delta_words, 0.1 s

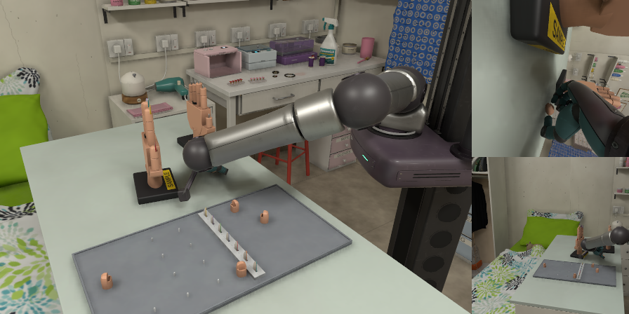R -55 521 937, 54 61 57, -73 0 69, 17, tips 17 25 107, 17 69 108, 6 43 74, -10 40 66, -22 39 60. Base. Camera 528, 0 46 89, 100 0 0

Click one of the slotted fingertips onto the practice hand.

R down 1 close 2t500505500i501494500m500500500r500500500l500500499
